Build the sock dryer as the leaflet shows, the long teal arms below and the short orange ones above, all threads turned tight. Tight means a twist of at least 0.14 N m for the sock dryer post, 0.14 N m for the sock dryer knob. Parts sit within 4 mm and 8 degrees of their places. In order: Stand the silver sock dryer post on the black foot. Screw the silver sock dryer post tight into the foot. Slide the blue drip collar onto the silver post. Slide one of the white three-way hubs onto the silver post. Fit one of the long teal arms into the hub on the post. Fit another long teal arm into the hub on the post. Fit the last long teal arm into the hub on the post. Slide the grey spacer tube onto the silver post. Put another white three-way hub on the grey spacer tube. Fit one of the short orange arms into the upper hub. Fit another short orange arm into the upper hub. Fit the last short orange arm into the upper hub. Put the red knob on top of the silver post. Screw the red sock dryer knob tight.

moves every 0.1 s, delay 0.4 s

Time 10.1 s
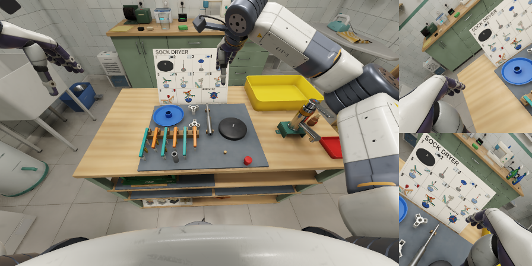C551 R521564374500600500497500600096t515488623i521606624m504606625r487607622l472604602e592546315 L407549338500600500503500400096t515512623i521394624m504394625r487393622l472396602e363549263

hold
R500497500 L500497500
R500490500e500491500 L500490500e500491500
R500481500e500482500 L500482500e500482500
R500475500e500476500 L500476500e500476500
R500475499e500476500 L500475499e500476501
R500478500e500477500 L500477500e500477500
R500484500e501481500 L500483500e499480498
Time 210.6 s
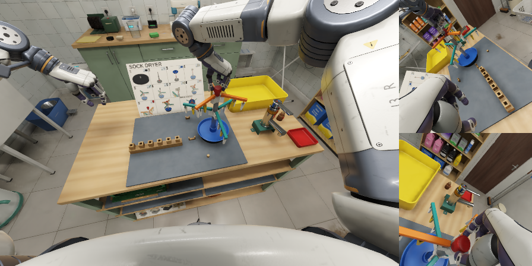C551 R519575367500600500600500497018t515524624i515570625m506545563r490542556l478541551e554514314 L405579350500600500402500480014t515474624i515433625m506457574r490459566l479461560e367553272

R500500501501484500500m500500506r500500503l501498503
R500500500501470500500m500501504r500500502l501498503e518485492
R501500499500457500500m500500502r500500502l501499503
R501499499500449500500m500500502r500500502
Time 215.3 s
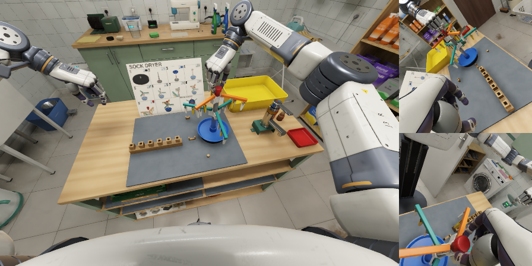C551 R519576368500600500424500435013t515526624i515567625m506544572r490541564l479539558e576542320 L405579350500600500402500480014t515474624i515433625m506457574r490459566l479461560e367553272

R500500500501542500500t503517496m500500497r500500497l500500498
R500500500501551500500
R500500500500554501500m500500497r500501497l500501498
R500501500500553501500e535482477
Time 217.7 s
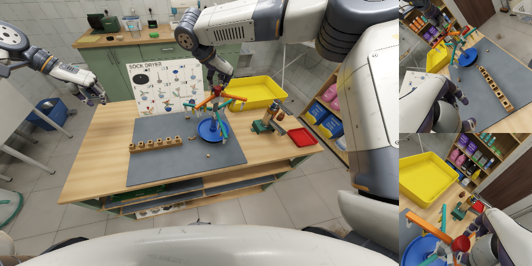C551 R519576368499600501599501511013t515527624i515567625m507545563r490542556l478542551e557512313 L405579350500600500402500480014t515474624i515433625m506457574r490459566l479461560e367553272

hold
hold
Rt503515496i502486496r500501499
Rt501507499i501493499
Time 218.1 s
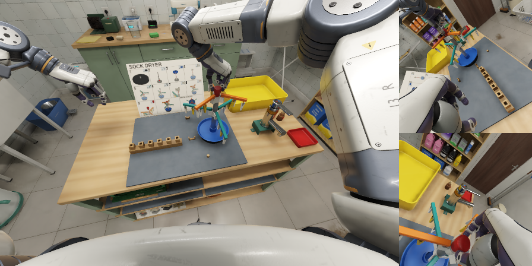C551 R519576368500600500600500497013t515527624i515567625m507545563r490542556l478542551e554514314 L405579350500600500402500480014t515474624i515433625m506457574r490459566l479461560e367553272

Rt500499500i500501500r500499500
Rt500497500i500502500r500499500
Rt500495500i500504500
Ri500503500
hold
Rt500498500m500499504r500500503l500499501
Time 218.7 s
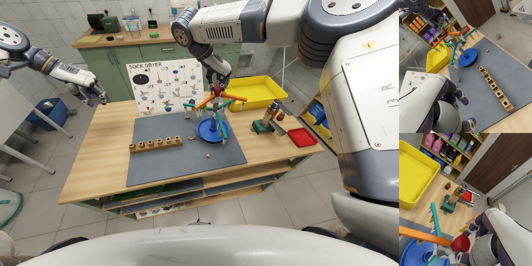C551 R519576368500600500600500497016t515526624i515569625m507545563r490542556l478542551e553514314 L405579350500600500402500480014t515474624i515433625m506457574r490459566l479461560e367553272

R501500500t500498500i500501500m500499507r500499504l500500503
R501500500500492500500m500499507r500499507l500499503
R500500500500481500500m500500506l501497504
R500500500500467500500m500500504r500500504l501498504e521486492
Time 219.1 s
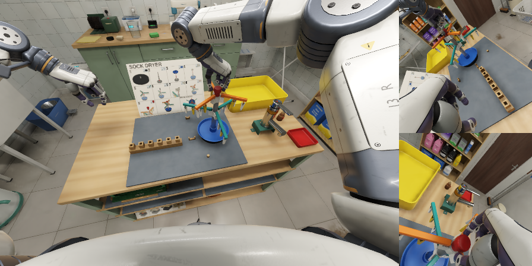C551 R519576368500600500600500497021t515522624i515572625m507544564r490542557l478542551e553514314 L405579350500600500402500480014t515474624i515433625m506457574r490459566l479461560e367553272

R501500500500455500500r500500502
R501500500500448500500m500500502r500500502e541485487
R500500500500446501500l500500502
R500500500500446500500r500500501
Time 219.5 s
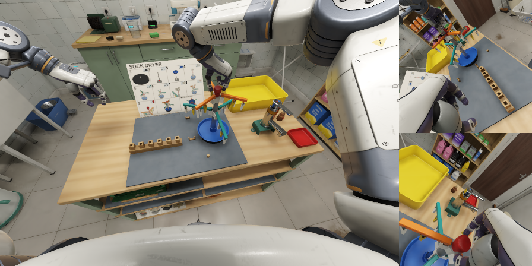C551 R519576368500600500598500522022t515521624i515573625m507543572r490540564l479539556e558511313 L405579350500600500402500480014t515474624i515433625m506457574r490459566l479461560e367553272

R500500500501445500500e552504487
R500500500501445501500
R501500500500446501500e550517488
R501500500500448501500
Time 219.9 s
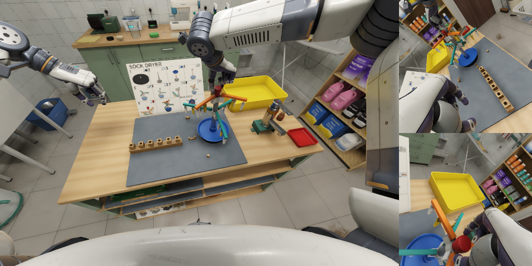C551 R519576368500600499556500583022t515520624i515573625m507543574r490540566l478539559e576508308 L405579350500600500402500480014t515474624i515433625m506457574r490459566l479461560e367553272

R501500500500450501500
R500501501500453501500
R500500502500455501500
R500500501500456500500e512537507
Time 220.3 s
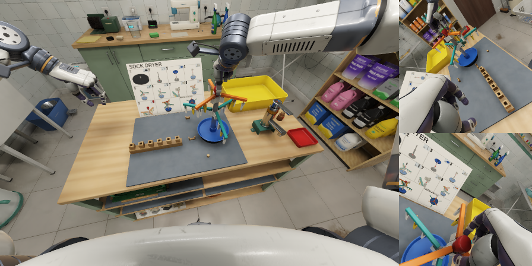C551 R518576367501600500483500599022t515520624i515573625m507543574r490540566l478539559e595514303 L405579350500600500402500480014t515474624i515433625m506457574r490459566l479461560e367553272

R501500501500455500500e504542512
R501501501499454500500
R500501501499450500500
R499501500500448500500
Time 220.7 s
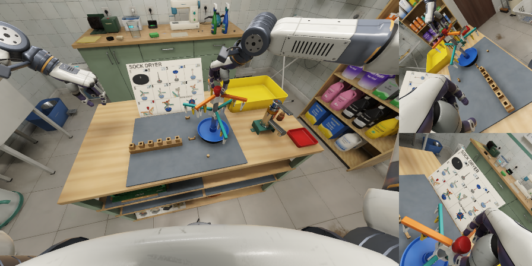C551 R518576367501600501427500568022t515520624i515573625m507543574r490540566l478539559e604527304 L405579350500600500402500480014t515474624i515433625m506457574r490459566l479461560e367553272

R499501500500446501500e462513523
R500500500500445500500
R500500500500451500500
R499500500500462499500
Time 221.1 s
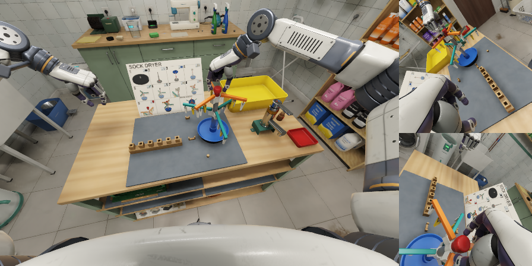C551 R519576368501600500400500506022t515520624i515573625m507543574r490540566l478539559e598540311 L405579350500600500402500480014t515474624i515433625m506457574r490459566l479461560e367553272

R500501500500476499500
R500500500
hold
R501500500500500499500
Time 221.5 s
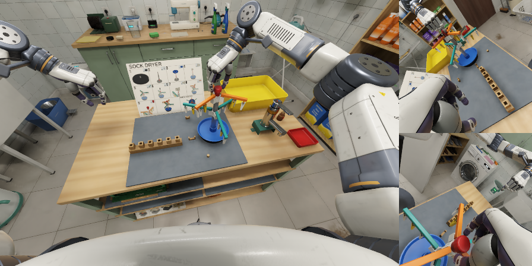C551 R519576367499600500418499443022t515520624i515573625m507543574r490540566l478539559e580542319 L405579350500600500402500480014t515474624i515433625m506457574r490459566l479461560e367553272

R500500500
Rt500505500i500495500
hold
Ri500495500
